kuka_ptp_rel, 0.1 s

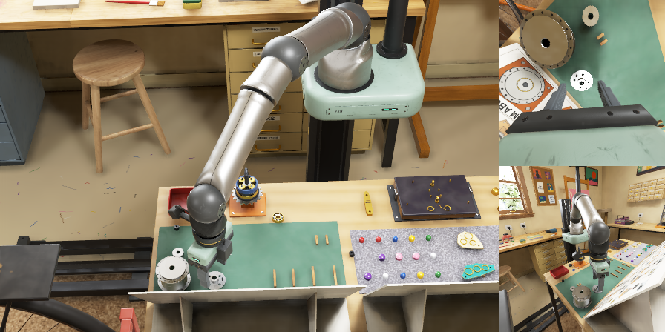R joints 31 65 2 51 -2 64 -89, 644 -353 41, 0 0 -100, -87 50 0, 61. Torso joints 532. Base. Camera 1534 -255 1266, -70 -1 -71, 2 100 -3

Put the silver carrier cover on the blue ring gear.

PTP_REL {A1 0.01, A2 0.44, A3 0.01, A4 0.09, A5 -0.03, A6 -0.53, A7 0.01}
